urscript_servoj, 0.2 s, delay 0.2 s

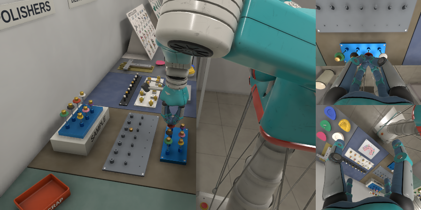R joints 113 73 -75 115 123 -97 -21, 353 -224 1182, 0 0 -100, 0 100 0, 126, tips 0 -73 123, 72 0 123, 0 72 123, -72 0 123. L joints 105 50 -107 120 -83 59 46, 373 148 939, 2 -1 -100, 78 -63 2, 0, tips 0 6 124, 7 0 124, 0 -7 124, -7 0 124. Torso joints 454. Camera 293 676 1341, 20 -81 -55, -96 -26 4
servoj([1.9644, 1.2669, -1.3142, 2.0099, 2.1511, -1.6916, -0.3674]) # right
rq_move(0) # right
set_thumb([0.000, -0.073, 0.123]) # right
set_index([0.072, 0.000, 0.123]) # right
set_middle([0.000, 0.072, 0.123]) # right
set_ring([-0.072, 0.000, 0.123]) # right
servoj([1.8407, 0.8768, -1.8642, 2.0934, -1.4505, 1.0273, 0.7954]) # left
rq_move(255) # left
set_thumb([0.000, 0.006, 0.124]) # left
set_index([0.007, 0.000, 0.124]) # left
set_middle([0.000, -0.007, 0.124]) # left
set_ring([-0.007, 0.000, 0.124]) # left
set_torso([0.454])

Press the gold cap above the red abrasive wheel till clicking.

servoj([1.9667, 1.2677, -1.3128, 2.0092, 2.1532, -1.6939, -0.3672]) # right
servoj([1.8478, 0.8770, -1.8541, 2.0878, -1.4228, 1.0442, 0.7824]) # left
set_thumb([0.000, 0.001, 0.120]) # left
set_index([-0.002, 0.000, 0.119]) # left
set_middle([0.000, 0.002, 0.119]) # left
set_ring([0.001, 0.000, 0.119]) # left
